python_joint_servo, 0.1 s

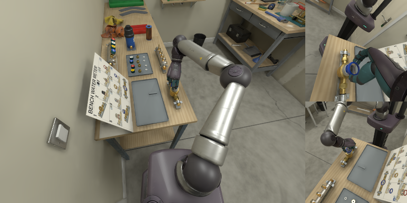R joints 25 67 67 60 146 -113 43, 541 38 119, -2 0 -100, -99 17 1, 42, tips 15 14 124, 24 70 125, 6 71 125, -10 42 56, -22 42 51. Torso joints 673. Camera 15 156 688, 57 2 -82, 4 -100 0
arm.servo_j([0.433, 1.169, 1.177, 1.054, 2.541, -1.967, 0.743])
arm.gripper.move(0.042)
arm.move_thumb(0.015, 0.014, 0.124)
arm.move_index(0.024, 0.070, 0.125)
arm.move_middle(0.006, 0.071, 0.125)
arm.move_ring(-0.010, 0.042, 0.056)
arm.move_little(-0.022, 0.042, 0.051)
torso.move(0.673)

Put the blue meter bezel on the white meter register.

arm.servo_j([0.443, 1.184, 1.167, 1.063, 2.528, -1.950, 0.730])
arm.gripper.move(0.027)
arm.move_thumb(0.016, 0.027, 0.123)
arm.move_index(0.023, 0.065, 0.124)
arm.move_middle(0.006, 0.065, 0.123)
arm.move_little(-0.021, 0.041, 0.052)
